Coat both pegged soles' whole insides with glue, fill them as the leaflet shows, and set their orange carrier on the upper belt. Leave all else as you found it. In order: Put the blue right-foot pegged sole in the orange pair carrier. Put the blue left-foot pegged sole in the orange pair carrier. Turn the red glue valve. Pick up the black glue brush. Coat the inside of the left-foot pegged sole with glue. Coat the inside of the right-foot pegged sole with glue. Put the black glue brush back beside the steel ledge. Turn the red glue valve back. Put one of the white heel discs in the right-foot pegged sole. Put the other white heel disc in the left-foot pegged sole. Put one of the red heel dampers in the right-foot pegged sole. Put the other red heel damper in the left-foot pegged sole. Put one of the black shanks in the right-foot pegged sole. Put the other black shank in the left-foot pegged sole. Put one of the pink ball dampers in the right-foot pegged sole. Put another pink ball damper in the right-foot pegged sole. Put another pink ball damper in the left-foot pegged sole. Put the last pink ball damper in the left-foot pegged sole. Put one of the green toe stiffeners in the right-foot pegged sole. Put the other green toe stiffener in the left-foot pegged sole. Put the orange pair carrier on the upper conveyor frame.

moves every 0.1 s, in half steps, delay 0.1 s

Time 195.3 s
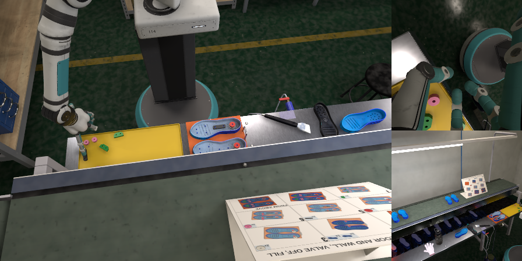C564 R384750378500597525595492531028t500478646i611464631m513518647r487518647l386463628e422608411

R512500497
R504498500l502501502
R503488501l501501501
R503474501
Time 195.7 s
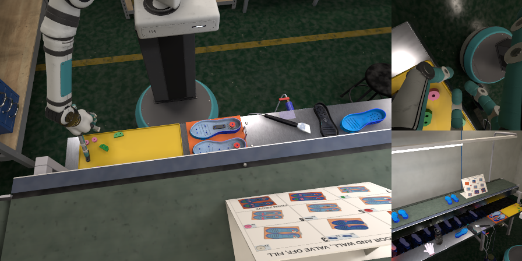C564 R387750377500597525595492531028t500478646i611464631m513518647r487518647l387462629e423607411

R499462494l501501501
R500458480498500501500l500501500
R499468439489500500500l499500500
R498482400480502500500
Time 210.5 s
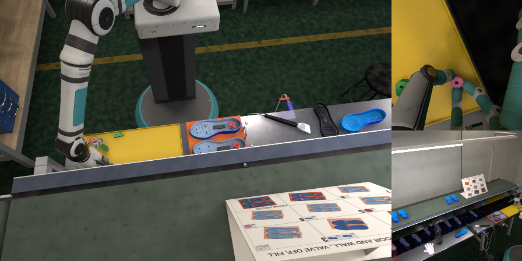C564 R400754333500600500405500470019t500483646i611464630m510514646r490514646l389463630e432621399

R507452506t500504498i494502505l506502505
R528424514i494502505r502496498l506502505
R555418526i494502504l506502504
R584442537i494502504
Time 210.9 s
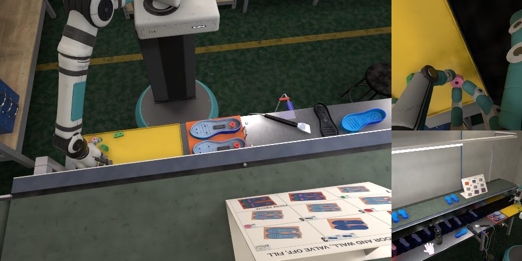C564 R403746334500600500405500470018t500483647i605466636m510514646r490514647l396466637e435612401

R606474547
R614492551i497501502m498498499l503501502
R616498550
R617500552
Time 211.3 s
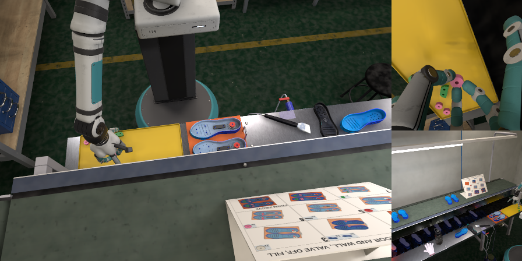C564 R427738344500600499405500470018t500483646i599468640m510514646r490514647l401468640e449595406

R615498552
R615498552
R615498552
R615498552
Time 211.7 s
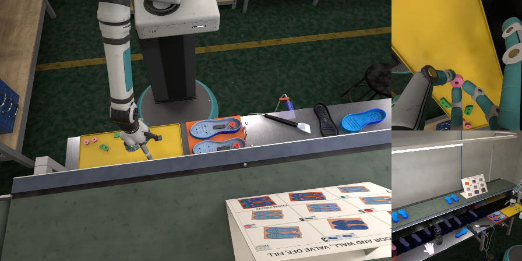C564 R452738355500600500405499470018t500483646i598469641m510514646r490514647l403468641e462588409

R612498551
R612498551
R614498551
R614498551
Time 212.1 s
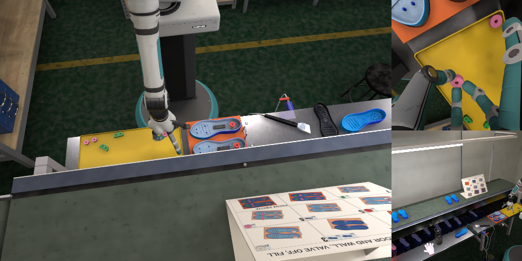C564 R473738365499600499405499470018t500483646i598469641m510514646r490514647l403468641e472584411

R612500551
R612506551
R606512547
R581524536
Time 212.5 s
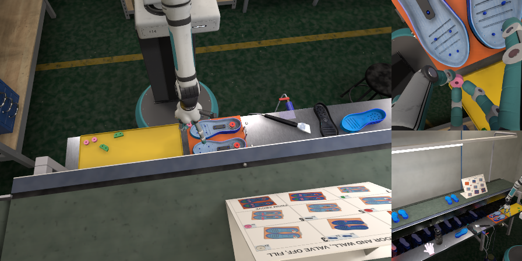C564 R498738376499600499405499470018t500483646i598469641m510514646r490514647l403468641e487582416

R550532524
R523524512
hold
hold
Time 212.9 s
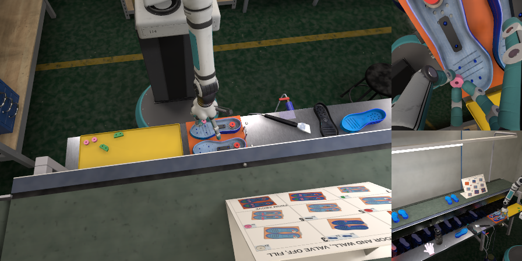C564 R511744382500600500405499470018t500483646i598469641m510514646r490514647l403468641e496586415

hold
hold
hold
R496498500
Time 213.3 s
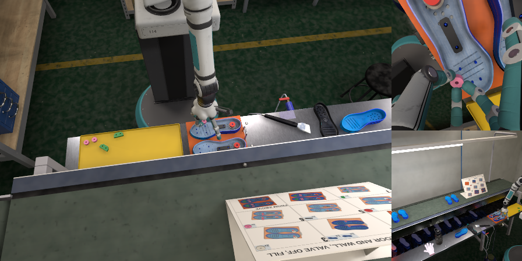C564 R511744381500600500405500470018t500483646i598469641m510514646r490514647l403468641e496586415

Rm500498499r503495497
hold
hold
R504510494m499499500r502496498l499500500
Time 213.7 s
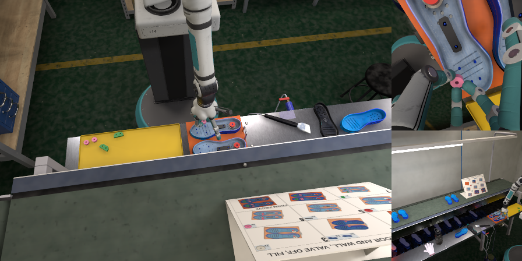C564 R511744381500600500405500470018t500483647i598469641m511514646r490513646l403468641e496586415

R510520487t500503498i502499499r502497498l498500499
R509520490l498500498
R504514498i502499498l498499498
R499510503t500503499i502499499
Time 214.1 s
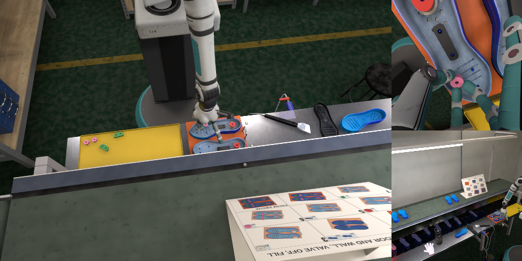C564 R513748379500600500405500470018t500483646i600468640m511514647r490514646l401468639e498590412

R497508503
R496508502
R498506501i501500499l499500499
hold
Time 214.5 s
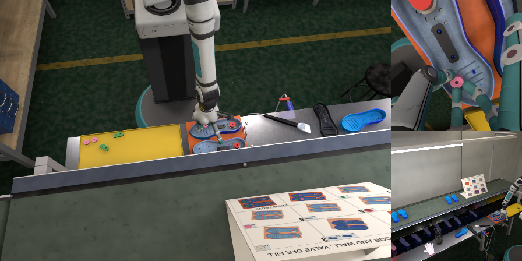C564 R512750379500600500405500470018t500483647i602467638m510514647r490514646l400467639e498592411

hold
Ri499500500l499500500
hold
R498500501t500503499r501497499
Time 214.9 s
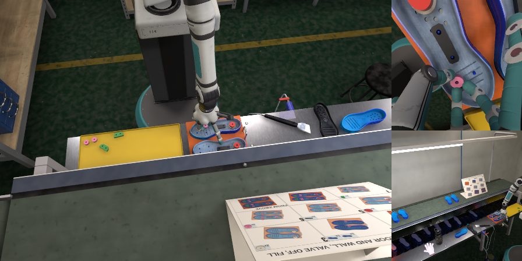C564 R512750379500600500405500470018t500483647i602467638m510514647r490514646l398467638e498592411

Rt500501500i501500500m500499500r500499500l501500500
Rt500499500i500500501m500501500r500501500
R498500501i500500501m501501500
Rt500499500i499500500r500501500
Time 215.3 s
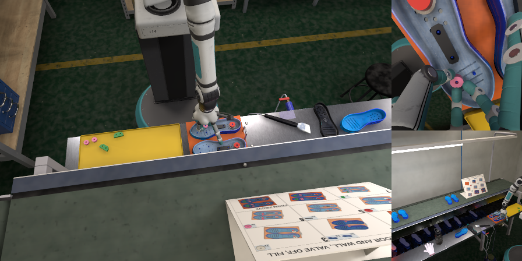C564 R512751379500600500405500470020t500482647i603467638m511515647r490514647l399467638e498592411

Rt500499500i500500499m501501500r499501500
Rt500497500i499500500m502502500r498502500
R497494503i501500499
R497488503t500499500m500501500r500500499
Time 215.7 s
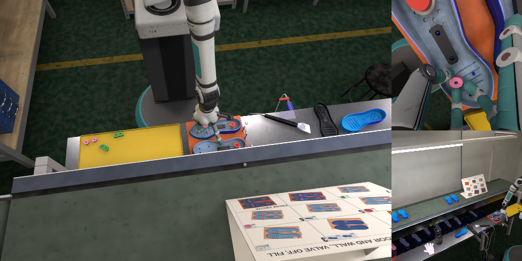C564 R513751379500600499405500470024t500480647i601467639m512516647r489516647l399467638e498592411

R495470502t500497500i504499496m502503500r498502500l498500499
R487454501i506497495l494498496
R456446500i511496491m501502500l491497494
R421448495500498500500i512496490l492497494
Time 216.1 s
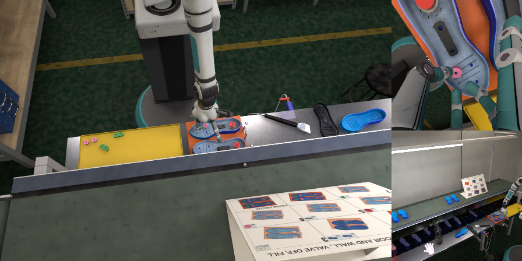C564 R511744379500600499405500470030t500477647i601467639m514519647r487518646l395466636e496587414

R394468492r499501500l495498496
R383488492500496500500i506498495l498499498
R379498492501496502500i505498495l498500498
R377500493501496502500
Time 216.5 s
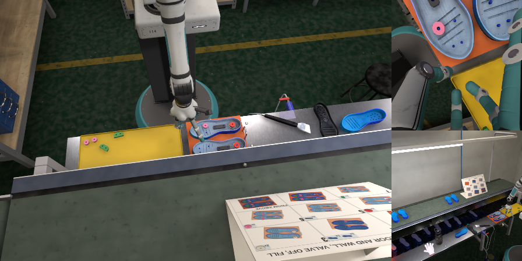C564 R485738377501600500405500468031t500476647i610465632m514519647r486519646l389463631e479581416

R377500493i504499496l498500498
R379498492501498502500i502499498l497499497
R379498492501496502500
R379500492i503499497
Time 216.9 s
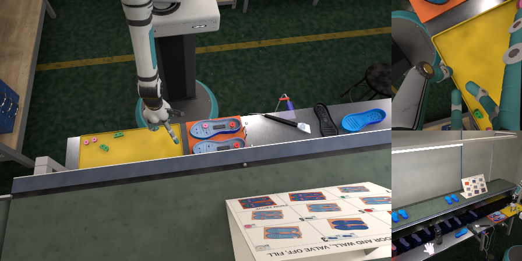C564 R459738375501600500406501465031t500476647i609464632m514519647r486519646l389464631e463581415

R377500493499498503500
R379500492499496503500
R379498492i504499496
R379498492501498502500
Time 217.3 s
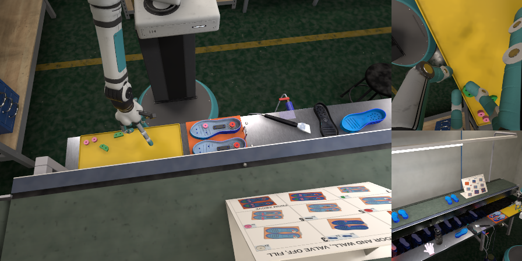C564 R432738373500600500407500463031t500476647i610464632m514519647r486519646l389464631e448584416

R379500492500498500500
R379500492498496501500
R380502491499496503500
R388508493
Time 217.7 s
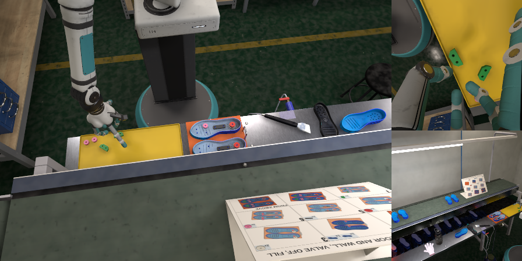C564 R409738371501600500408501461031t500476647i610464632m514519647r486519646l389464631e437588417

R411518495501498502500
R440524498
R473518499
hold
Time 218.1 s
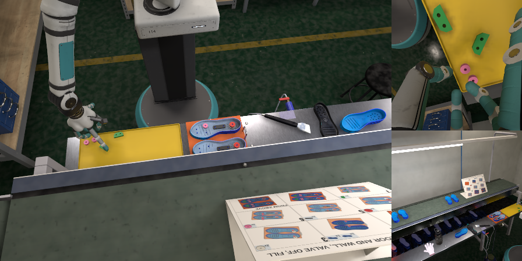C564 R392743370501600500408501460031t500476647i610464632m514519647r486519646l389464631e426596416

hold
hold
R501498502
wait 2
R503498503
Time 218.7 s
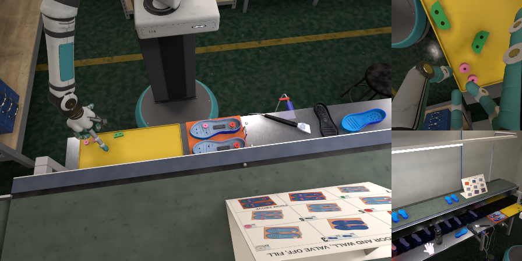C564 R392743370500600500408500460031t500476647i610464632m514519647r486519646l389464631e426596416

hold
hold
hold
R499512492
R495530485
